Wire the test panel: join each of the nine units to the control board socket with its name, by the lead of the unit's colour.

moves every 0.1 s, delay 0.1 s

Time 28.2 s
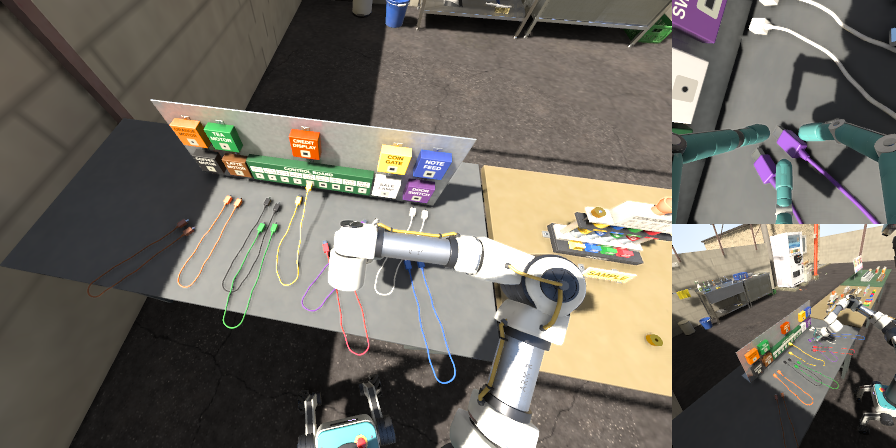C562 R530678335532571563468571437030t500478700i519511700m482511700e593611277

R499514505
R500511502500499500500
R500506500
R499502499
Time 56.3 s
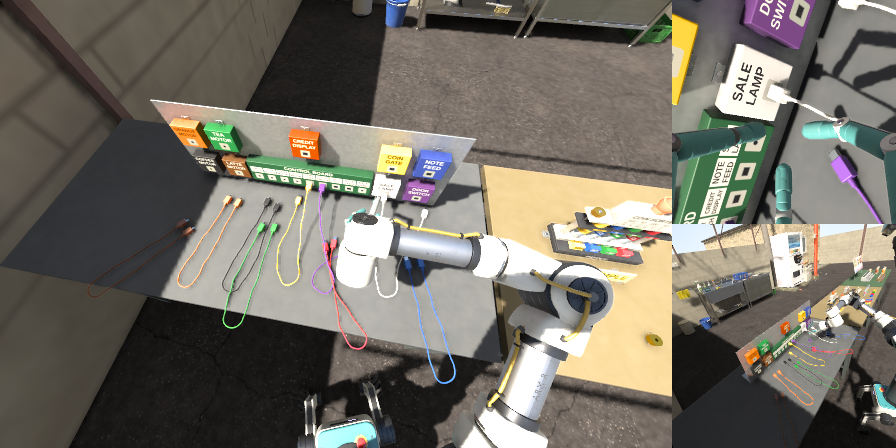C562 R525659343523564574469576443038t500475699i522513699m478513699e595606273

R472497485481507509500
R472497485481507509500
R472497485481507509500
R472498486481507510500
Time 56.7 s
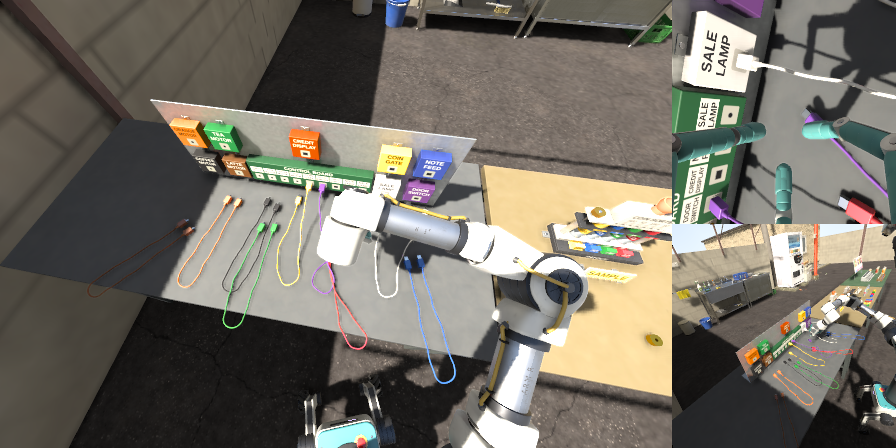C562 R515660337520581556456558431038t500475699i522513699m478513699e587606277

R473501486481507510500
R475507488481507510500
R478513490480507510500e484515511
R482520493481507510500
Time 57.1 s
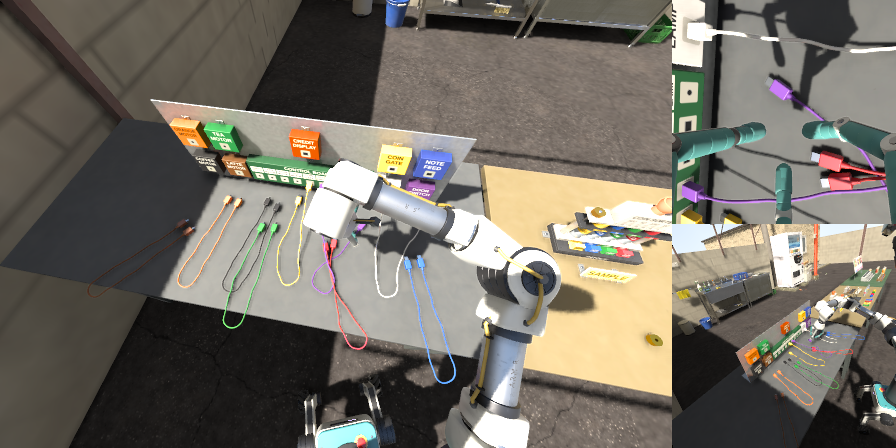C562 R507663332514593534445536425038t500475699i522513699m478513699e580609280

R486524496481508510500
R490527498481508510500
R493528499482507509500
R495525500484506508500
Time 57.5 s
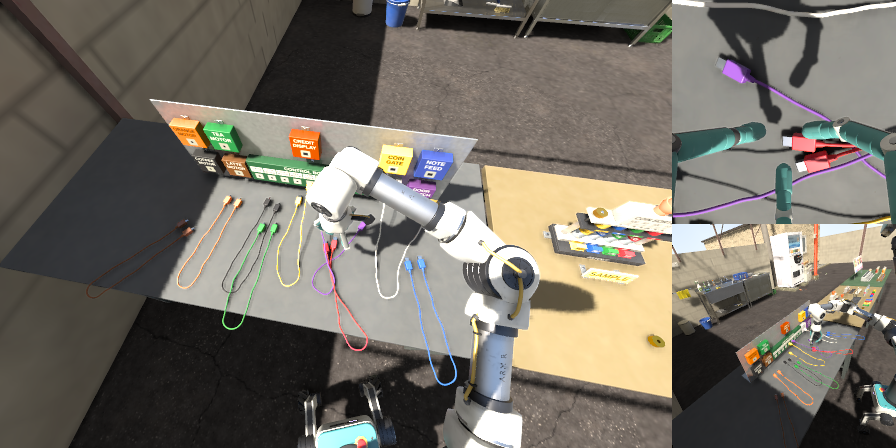C563 R502671329505599512435512425038t500475699i522513699m478513699e578616283

R497520500488504506500
R498511499492503504500
hold
hold
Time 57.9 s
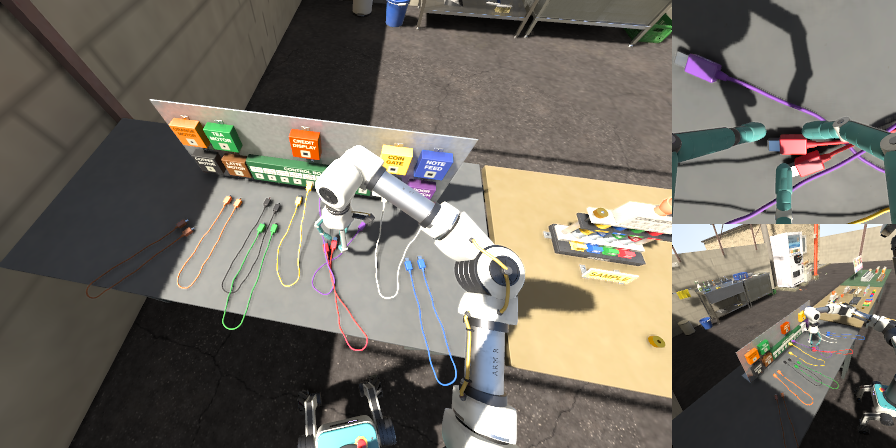C563 R501677328500600500432500427038t500475699i522513699m478513699e578621284

hold
R499499499
hold
R498503499
R497510499
R496516499
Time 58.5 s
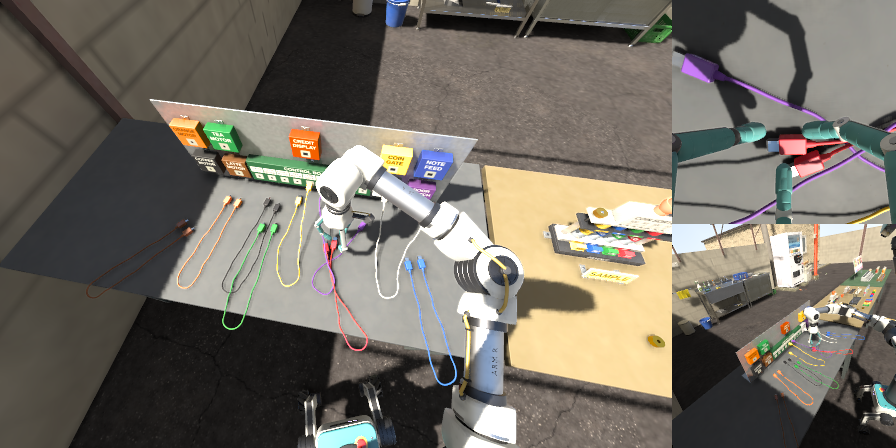C563 R501678328500600500432500427038t500475699i522513699m478513699e577622285

R497517499501499500500
R498513499
hold
R500502498500500500500
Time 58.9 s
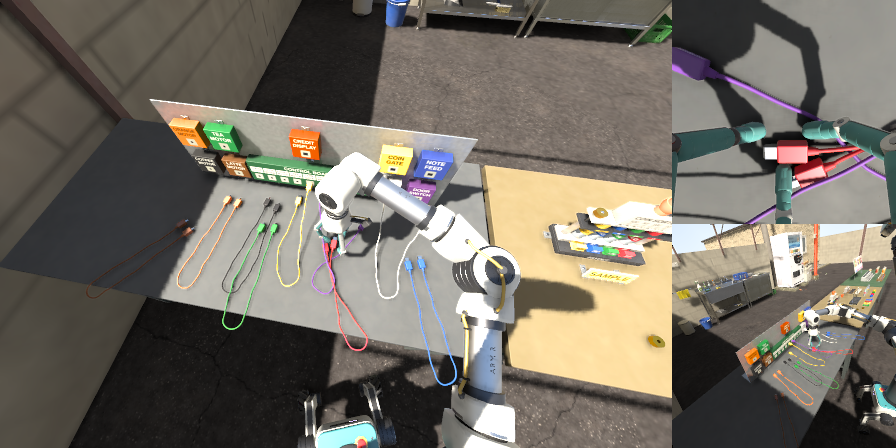C563 R500683328500600501432500426037t500475699i522512699m478512699e578624285

hold
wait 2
R499500499t500505500i497499501m504498500
hold
Rt500505500i497498501m504498500
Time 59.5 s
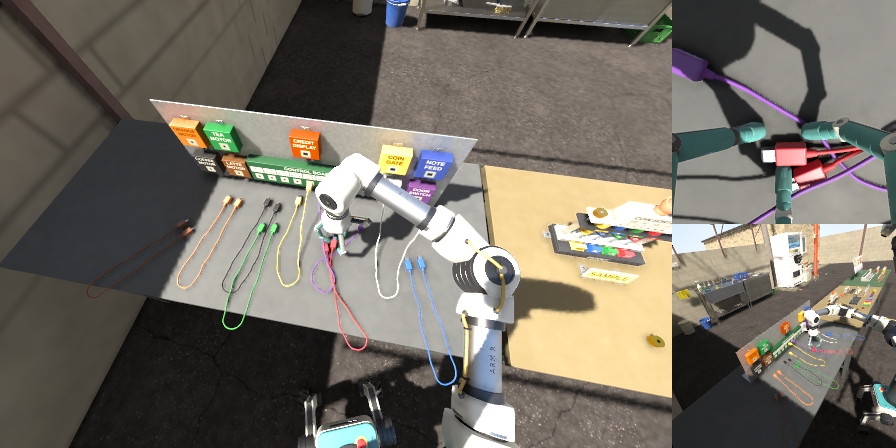C562 R500683328500600500432500426034t500477699i521512699m480511699e578624285

Rt500505500i496498500m504498500
Rt500505500i495498500m504498500
R499501500t500505500i495498500m504498500
Rt500505500i499500500m504498500
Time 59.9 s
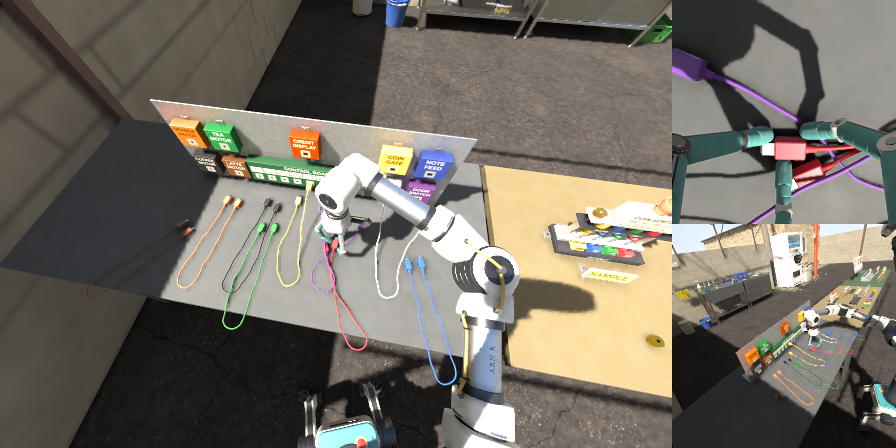C562 R500683328500600500432500426026t500484700i520511700m484509699e578624286

Rt500502499i496498499m503498499
Rt500507498i489494497m509494497
Rt500511496i483491495m515491494
Rt500513495i482490494m517490493
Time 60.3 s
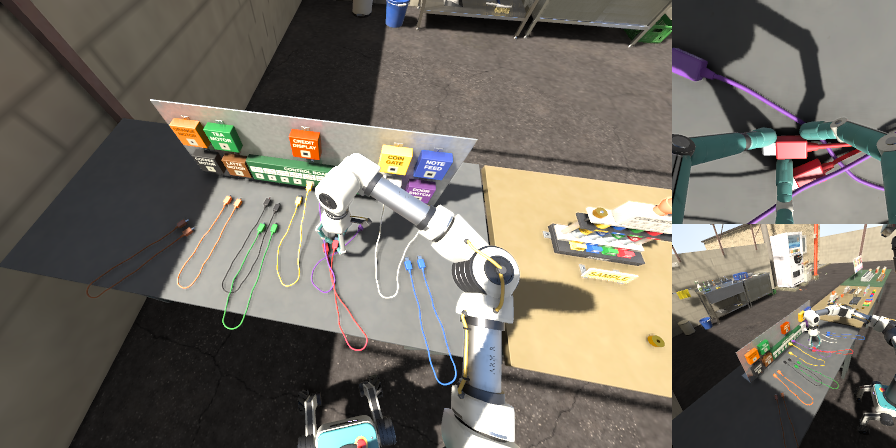C562 R500683328500600500432500426021t500486699i518509699m486509700e578624286

Rt500511496
R498499499t500510497
Rm516488494
R501498502500501500500
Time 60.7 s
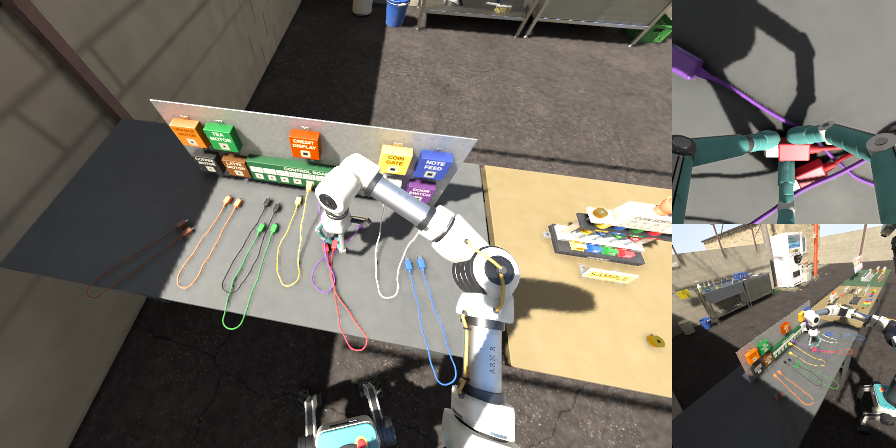C562 R500683328500600500432500426014t500489698i512503697m486510699e578624285

R506496507500503500500
R512495514500506500500
R515495519500509500500
R515498519500509499500
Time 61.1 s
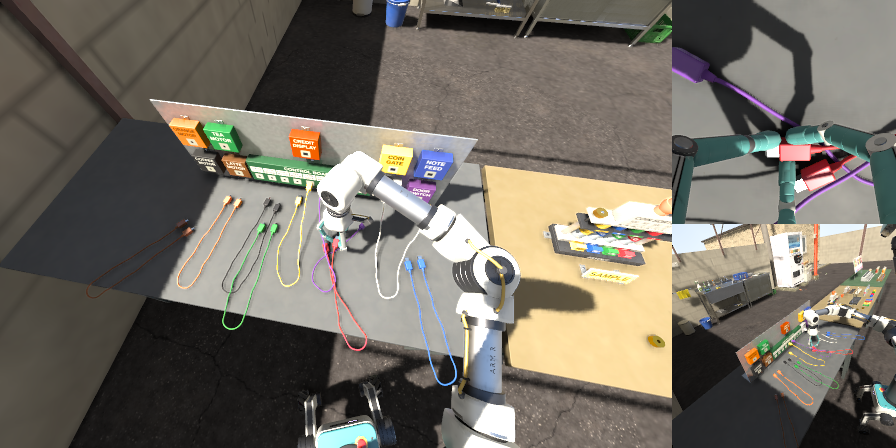C563 R503682331500600500429500429013t500490698i511502696m486511700e578624285

R513501517500507499500
R509503512501504500500
R504502506501502500500
hold
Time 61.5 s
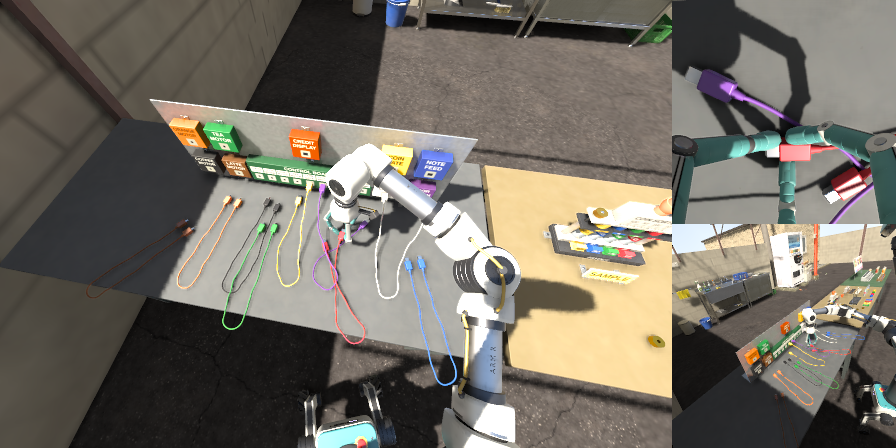C563 R507683337500600500424500435013t500490698i511502696m487512700e579625285

hold
hold
R501497507500499500500
R503496514500497500500
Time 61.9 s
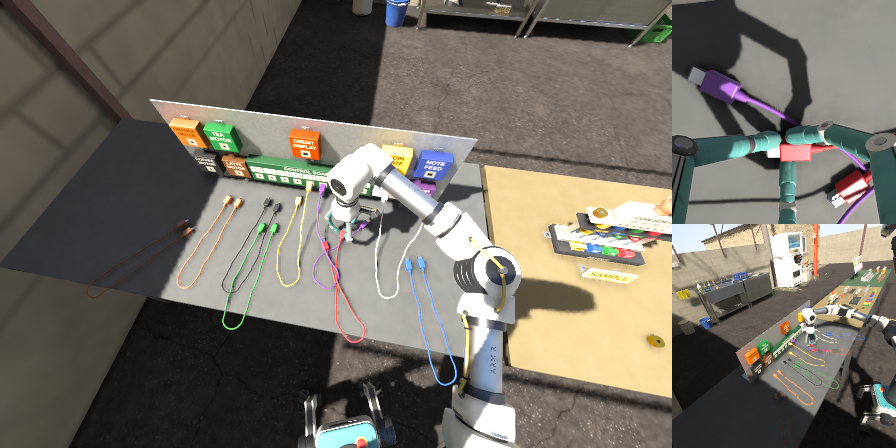C563 R507683338500600501424500435013t500490698i511502696m487512700e578625285

R504496522500494500500
R505497524500493500500
R504499522501494500500
R503502517501496500500
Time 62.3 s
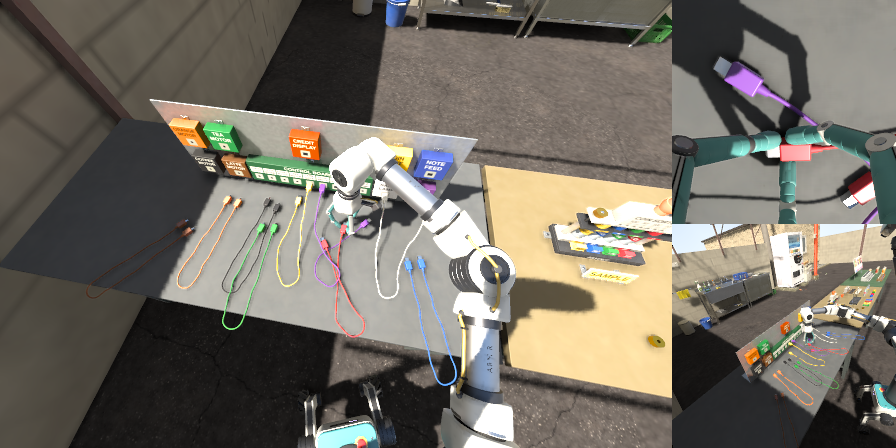C563 R509682345500600500428500431013t500490698i511502696m487512700e574625286

R501502510
hold
Rt500509497i489499497m516485493
hold
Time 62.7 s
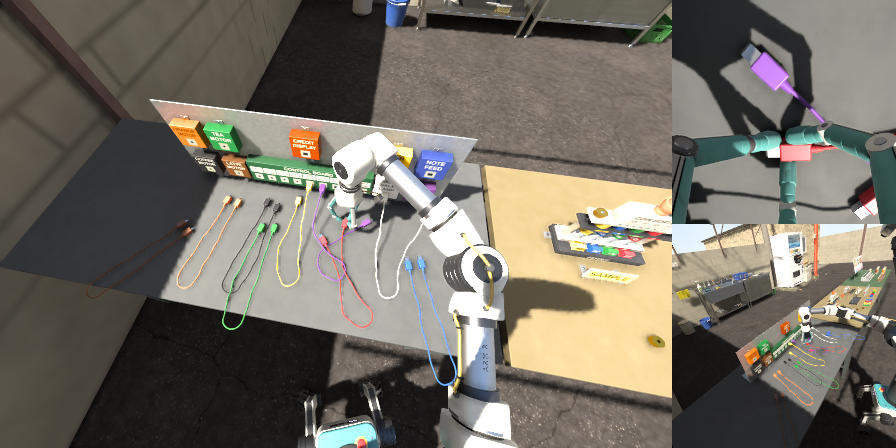C563 R509683348500600501430500429013t500490698i511502696m487512700e573625286

hold
hold
Rt500506498i493500498m510490496
Rt500501500i498500500m502498500
Rt500499500i501500500m499500500
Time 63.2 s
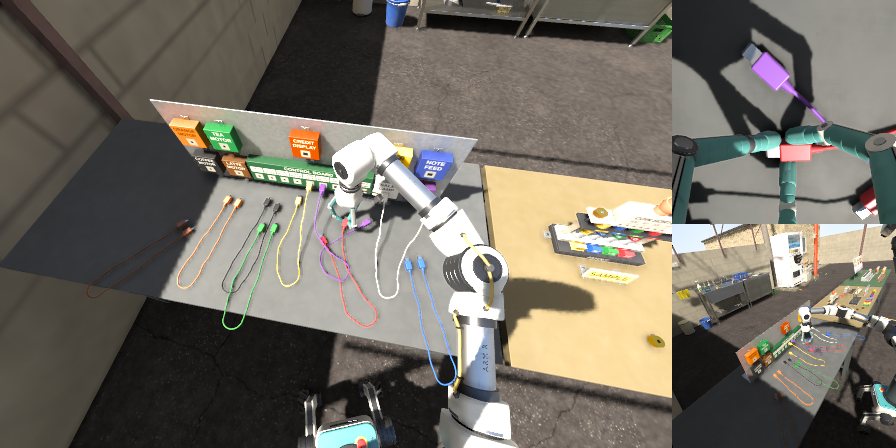C563 R509683349500600501430500429013t500490698i511502696m486512700e573625286

Rt500498500i501501500m499500500
Rt500498500i502501500m499500500
Rt500497500i502502500m498501500
Rt500491501i506506501m494502500
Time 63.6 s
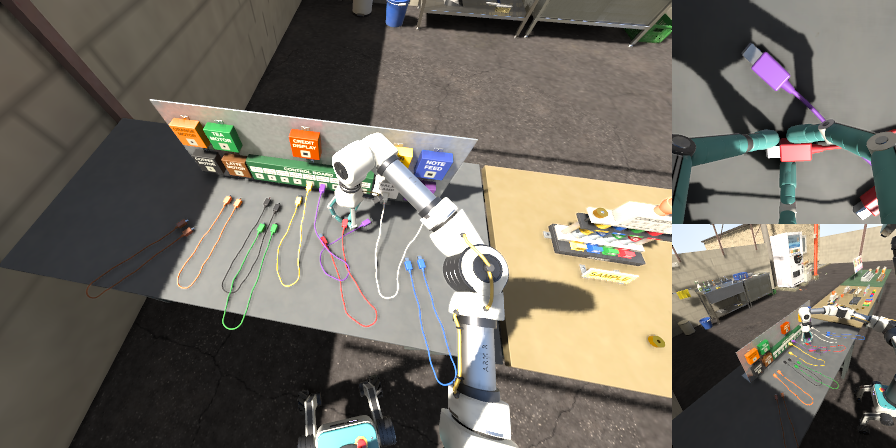C563 R509683349500600501430500429018t500487698i514503697m485513700e573625286

Ri507507502m493501500
Rt500493501i505506502m493500499
Rm495498499
Ri500502501m500498500
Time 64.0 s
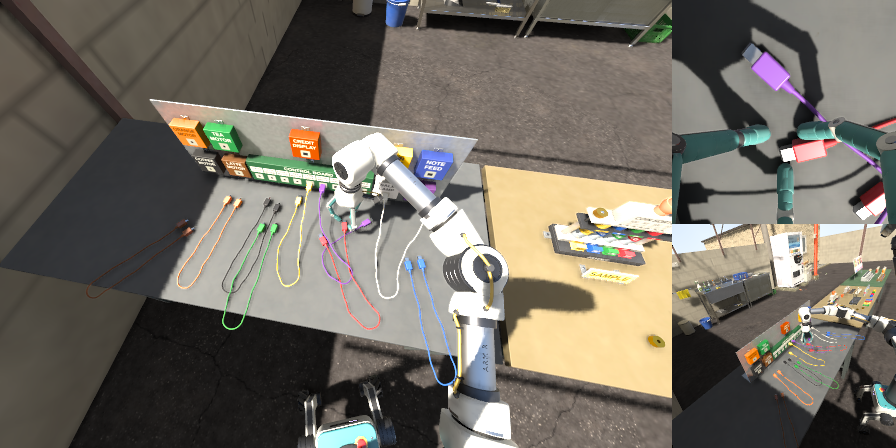C563 R509683348500600501430500429034t500478699i520510699m477513699e573625286

Rm503498500
R500496499t500499500
R500488499
R499481498500499500500m501500500
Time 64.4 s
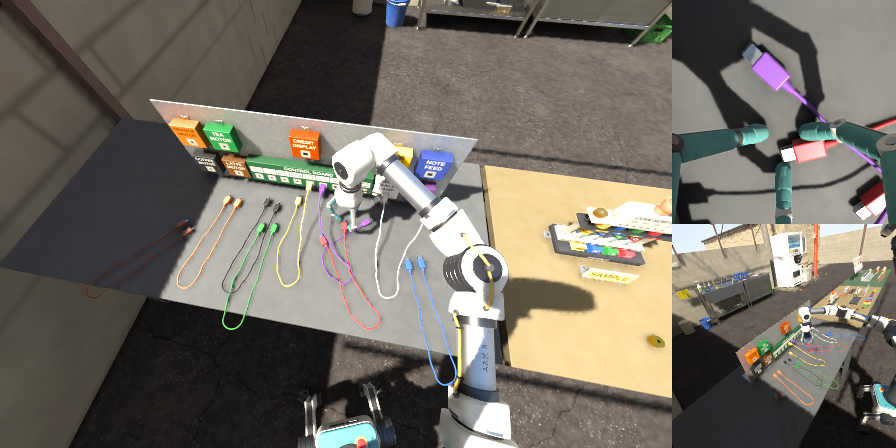C563 R509682348500600501430500429033t500477699i520511699m479511699e573625286

R496477495502496499500
R494480492503492499500
R492487489506486499500
R492492488507482499500
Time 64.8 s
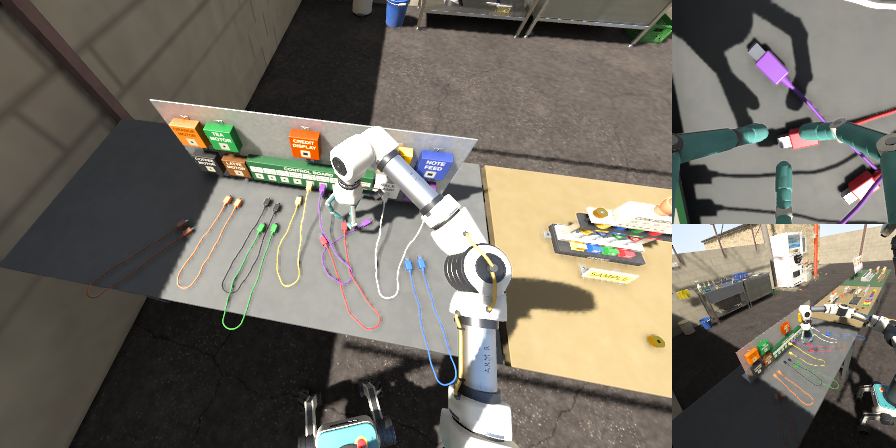C563 R508676347500600504435503424033t500477699i520511699m480511699e573621285

R492495488509480499500
R491497488509480499500
R491498488509480498500
R491498488509479498500
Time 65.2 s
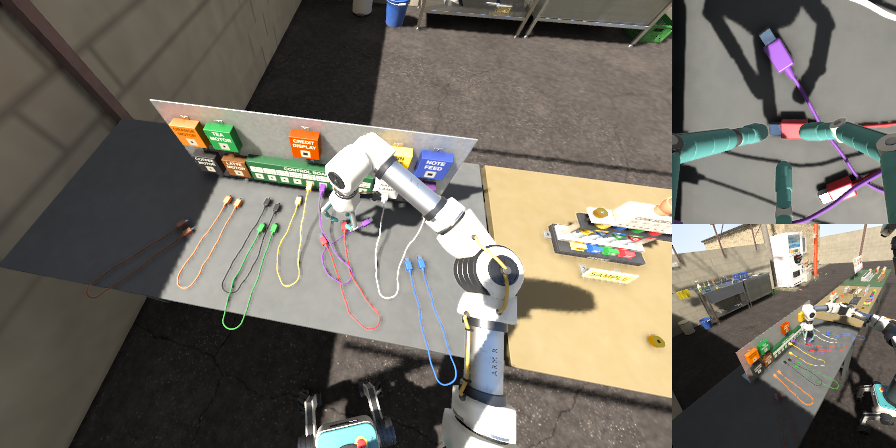C563 R505675344500599514455512412033t500477699i520511699m480511699e578620284

R492498488509479498500e513498496
R491498487509479499500
R492498487509480499500
R492498487509479499500
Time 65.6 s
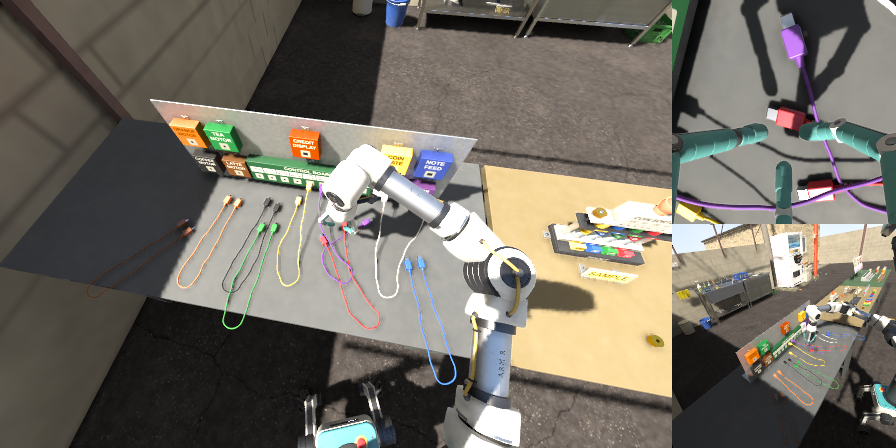C562 R502675342497597524477523405033t500477699i520511699m480511699e583619283

R492498488509479499500
R492498488509479499500
R492498488509480499500
R492499489509480499500
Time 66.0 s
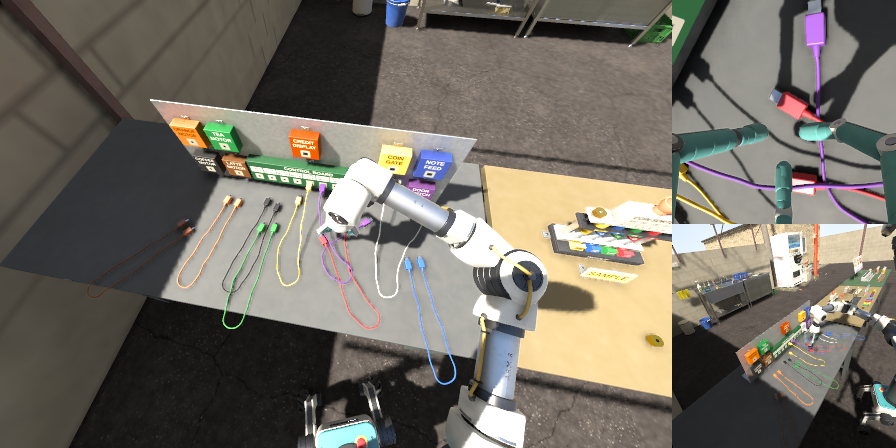C563 R499675338491594533501533406033t500477699i520511699m480511699e588620282

R493500489509479499500
R493501489509479499500
R493502489509479498500
R494504489509480498500
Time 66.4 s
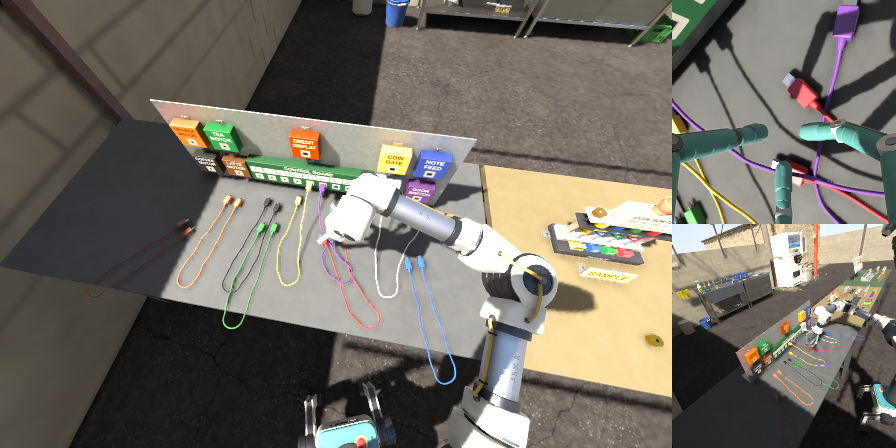C563 R497675336484590540523543413033t500477699i520511699m480511699e593622280

R494506490509480498500
R496507491508481499500e516509495
R497505494
hold
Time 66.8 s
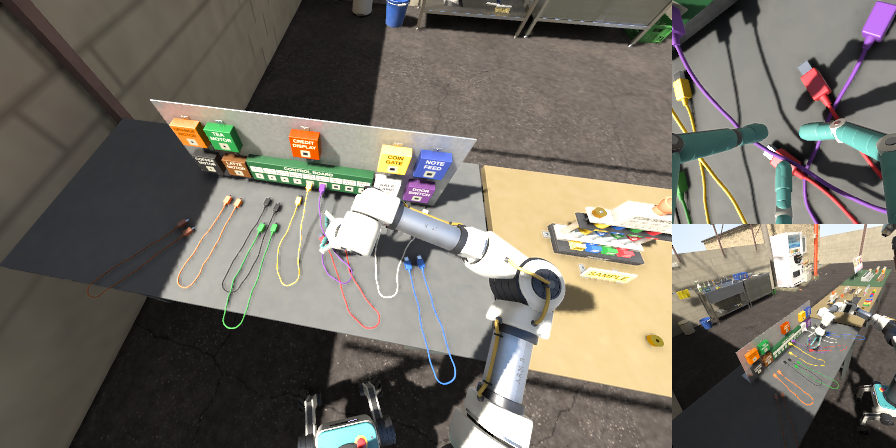C563 R495677333476587544542550424033t500477699i520511699m480511699e598624279

hold
hold
hold
R496493496503500502500t500501500i498499500m501500500
R492488492507499504500
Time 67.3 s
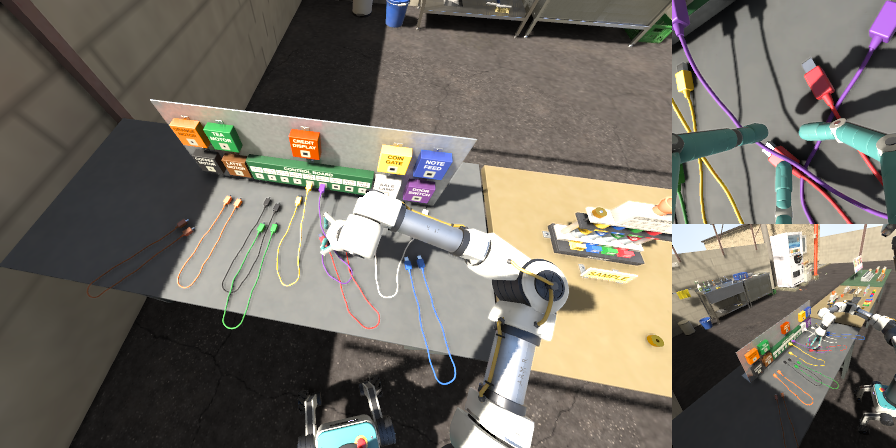C563 R495677333475586544542551425033t500477699i519511699m480511699e598624278

R483488487511499506500t500505499i493496498m507496498
R475493485513500507500t500502500i498499500m501499500
R468500485514500508500i498499500m501499500
R466503487513500508500t500505499i493496499m506497499
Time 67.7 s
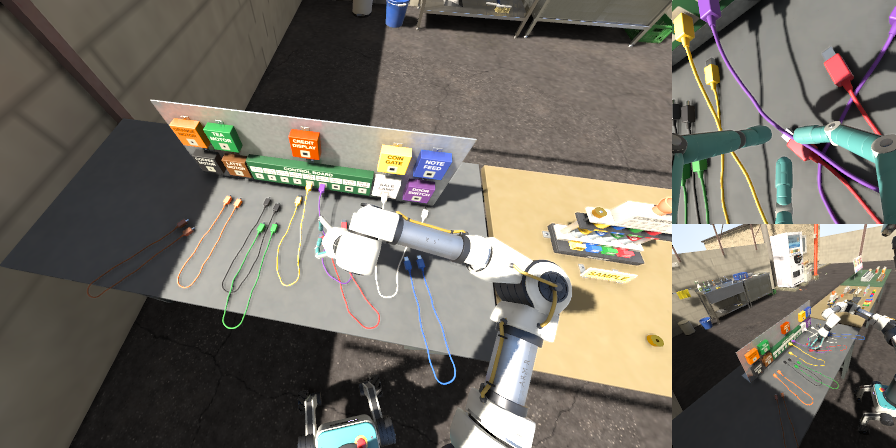C562 R487674330469577555538563433025t500480699i516509699m483510699e598623279

R470507495510500506500t500501500i499500500m501500500
R476511505505500503500t500505498i494497498m506497498
R483514509t500498501i505503501m497502501e488507507
R490514508
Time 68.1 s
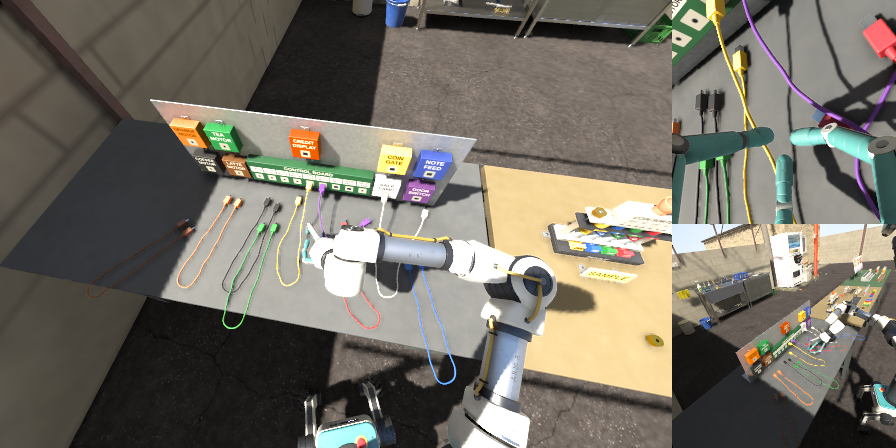C562 R478677330465571561535571438016t500484698i511506698m488508698e593625281

R496510503m496502502
hold
hold
hold
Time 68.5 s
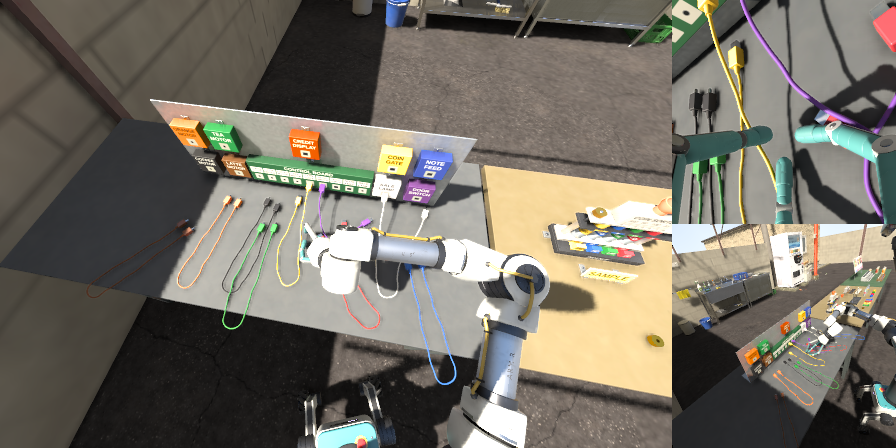C562 R478680331465571561535571438024t500481699i516509699m484510700e592626282

hold
R505497501t500496500i504502500m497502500
R511496504
R516496507
R518498508
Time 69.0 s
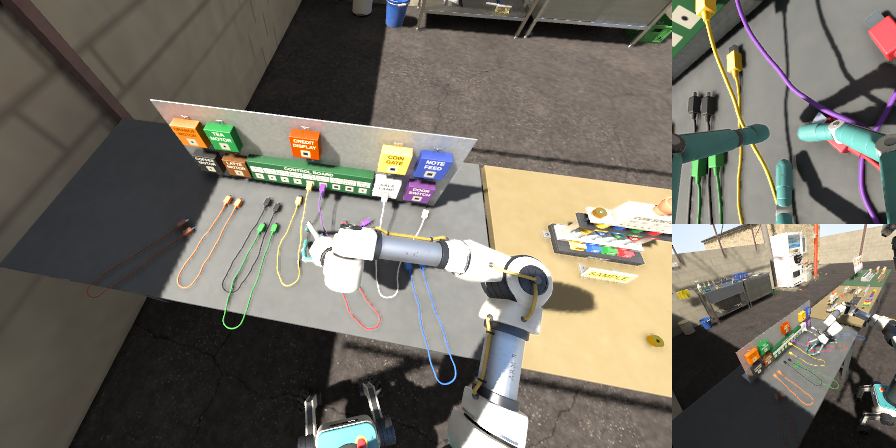C562 R481679333465571561535571438032t500478699i519511699m481511700e595626281

R518501507
R517503503
R515506496
R511507489
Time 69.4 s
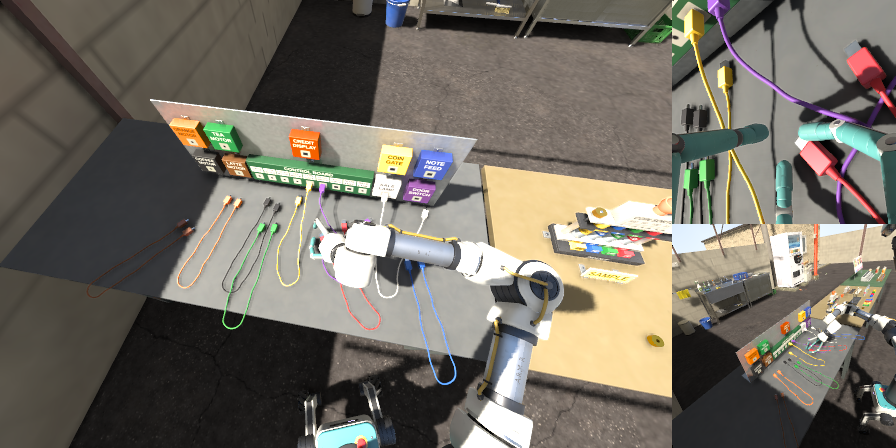C562 R486680334465571561535571438032t500477699i520511699m481512700e600628278

R508507486
R506505487e507502496
R504502491e505501497
R502501495e503500498
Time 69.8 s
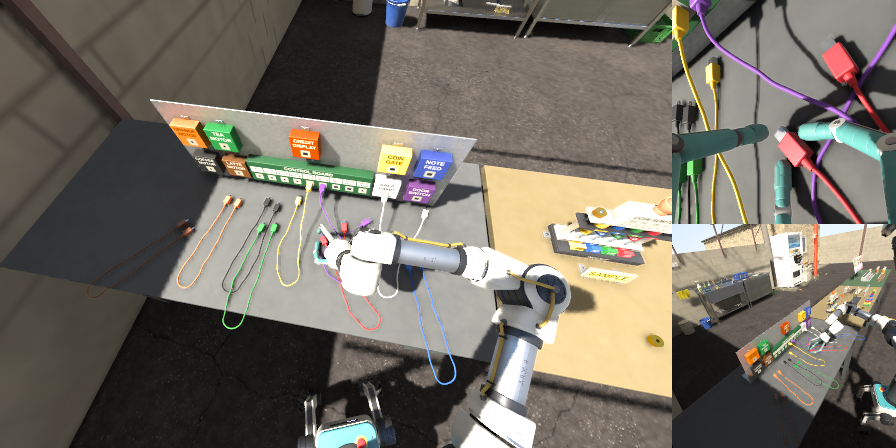C562 R489682331465571562535571439031t500477699i519510699m481510699e603629277

Ri500502501
hold
Ri500503501m499503501
Rm499504501
Rt500505500i495500500m504500500
Ri495499500m505499500
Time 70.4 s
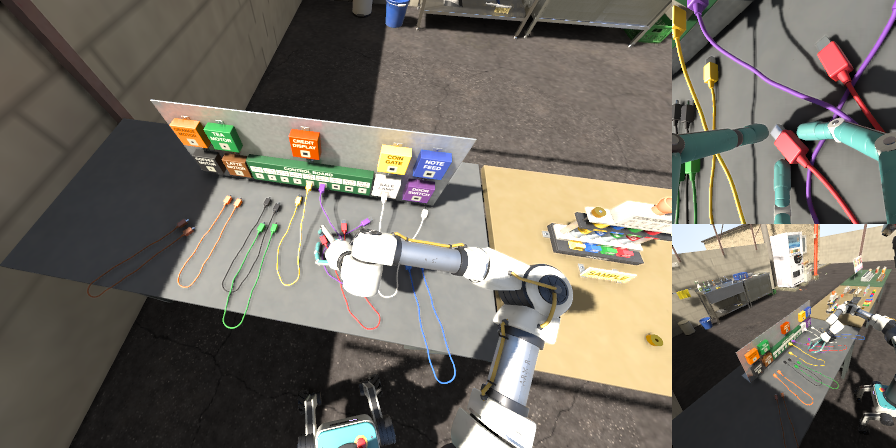C562 R489683331465571561535571439029t500478699i519509699m481509699e603628277

Rt500505500
Rt500505500i496499500m504499500
Rt500505500i496499500m504499500
Rt500505500i500501500m500501500
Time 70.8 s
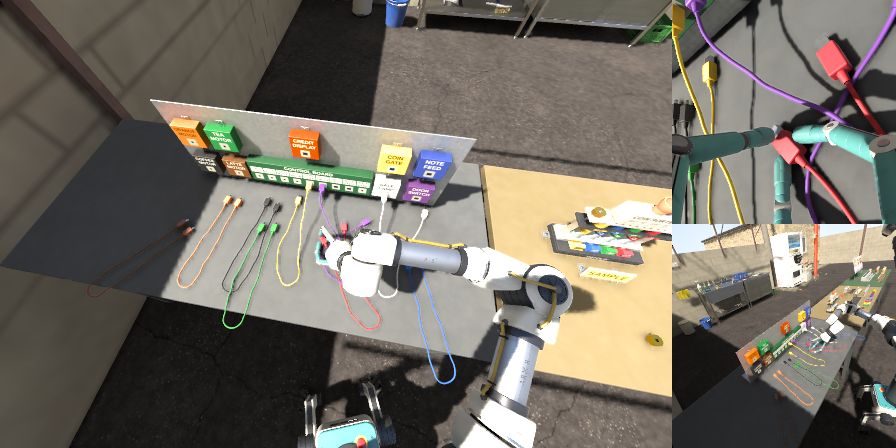C562 R489683331465571561535571438018t500486699i514507699m485507699e603628277

Rt500505500
Rt500505500
Rt500505500
Rt500503499i495498499m505499499
Rt500507497i490495497m510495497
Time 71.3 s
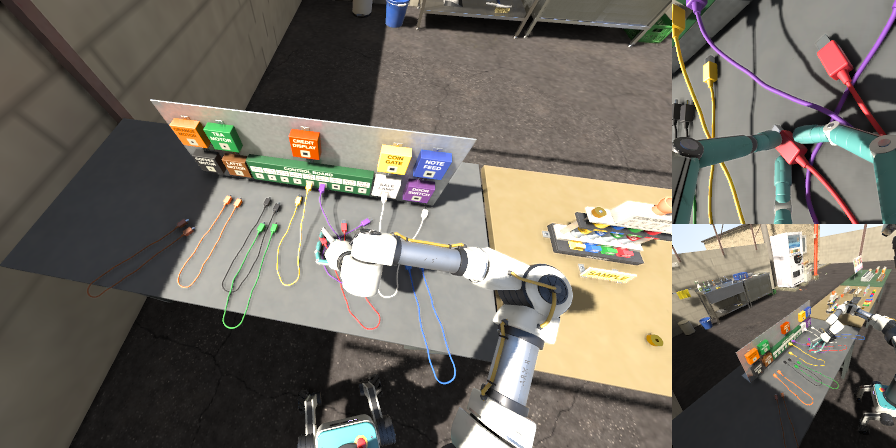C562 R489683331465571561535571438013t500492699i513507699m486507699e603628277

hold
Rt500507497i490495497m510495497
Rt500508497i489494496m512494496
Rt500508497i487494496m513494496
Rt500509497i486493495m514493495
Rt500510496i485492494m515492494
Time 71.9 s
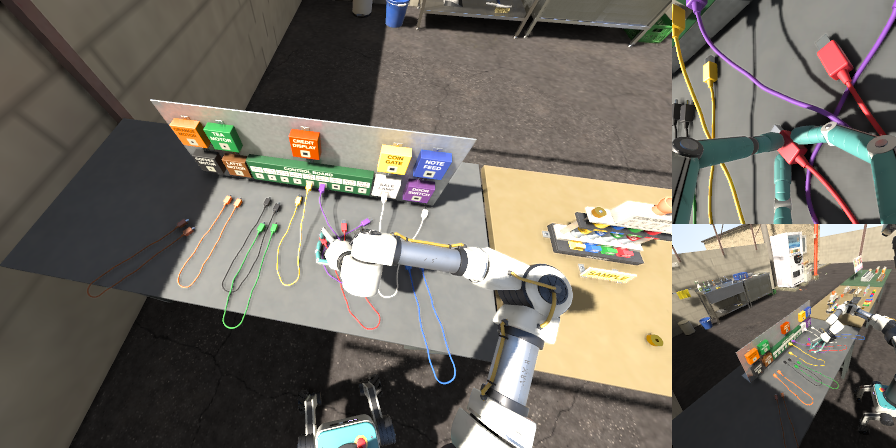C562 R489683331465571561535571438011t500493698i513506699m487506699e603628277

R499499499t500511496i483492494m517492494
R497495498t500512496i482491493m518491493
R494488496t500513495i481490492m519491492
R489476494501502500500t500513495i479490492m521490492
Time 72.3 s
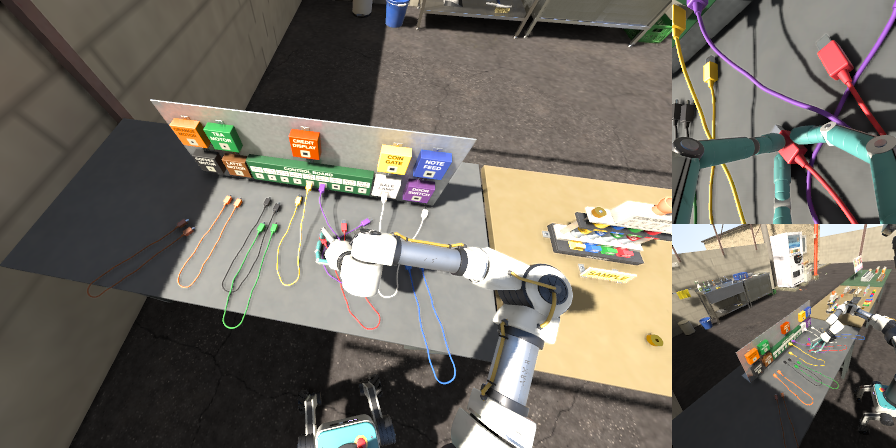C562 R489682330465571561535571438009t500495697i513506699m487506699e602628277

R485463492502505500500t500513495i478489491m522489491
R484452494503510500500e471472506
R485445499503516500500e466466506
R487443510503520500500e459463505
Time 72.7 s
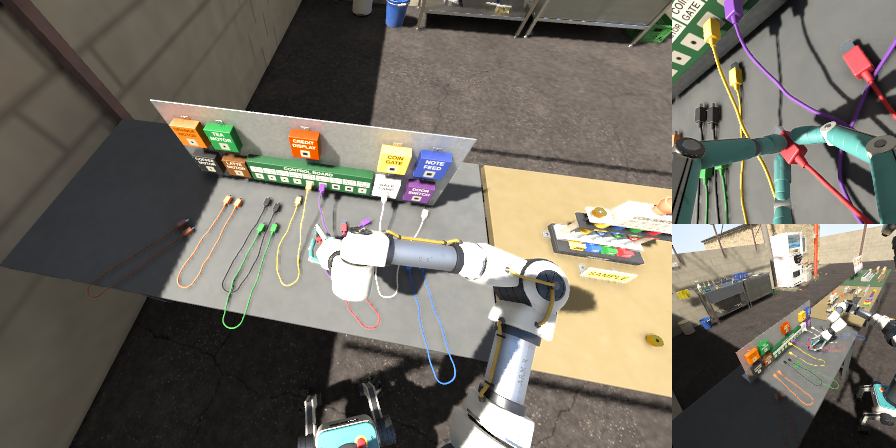C563 R484668329471569566529572437008t500496697i513506699m487506699e594619279

R485445521504522501500e455467505
R483449532504522501500e451470504
R481452537504522501500
R481453539505522500500
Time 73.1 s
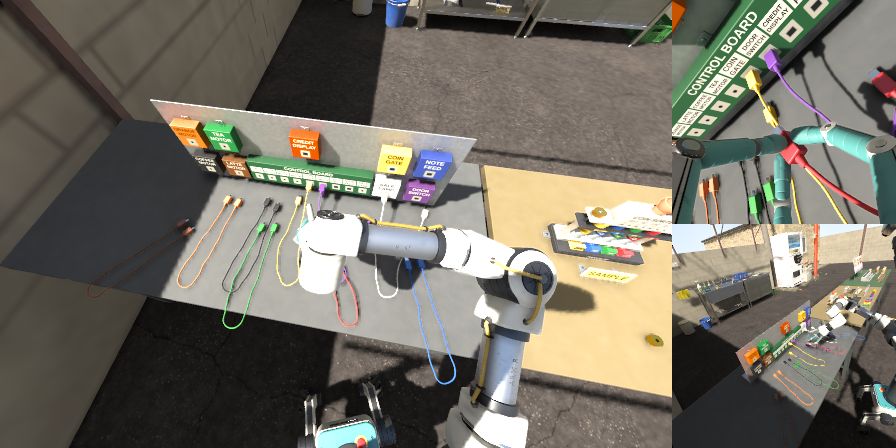C562 R481651339488567574512575434008t500496697i513506699m487506699e578608280

R481454539505522500500
R482456539505521500500
R483458539505520501500
R488466537504516501500
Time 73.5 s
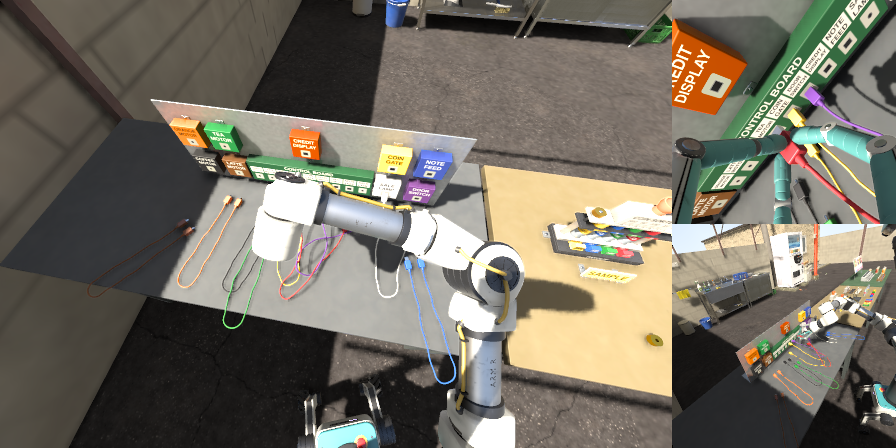C562 R476636353506563577496577437008t500496697i513506699m487506699e558601279

R494476535503510500500
R500486531502505500500
R502493526
R502497518
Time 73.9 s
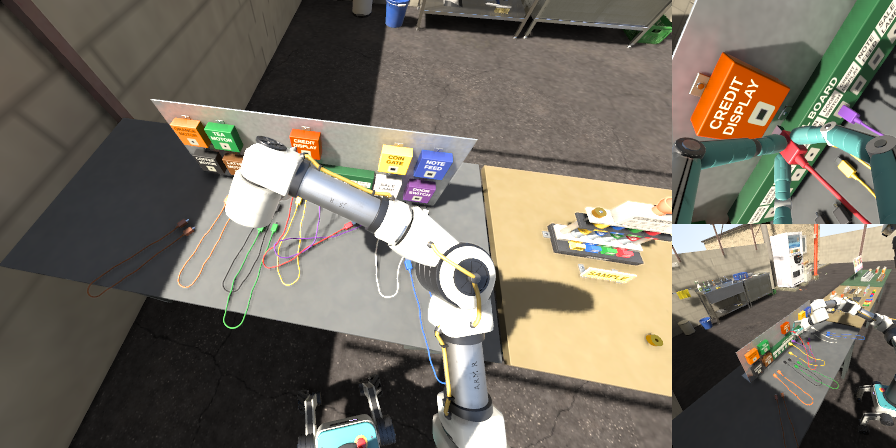C562 R476630364514562577489579439008t500496697i513506699m487506699e549600278

hold
hold
hold
hold
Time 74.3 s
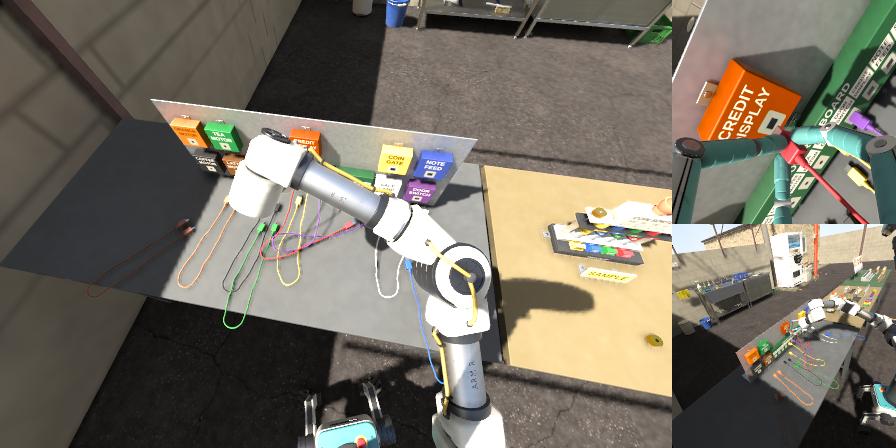C563 R476630367513561578490579440008t500496697i513506699m487506699e549600279

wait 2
R501499502499498499500
R502500505499496499500
R503501507499496499500
R502500507
